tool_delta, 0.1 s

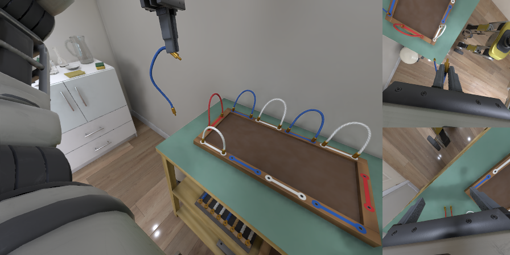R 388 244 -41, 0 100 0, -34 0 94, 110. L -46 84 393, 12 97 -19, -38 -13 -92, 11. Base. Head 35 41. Camera 1298, 0 66 75, 100 0 0

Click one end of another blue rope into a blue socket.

R500500500 L500500500500500500489 B500500500
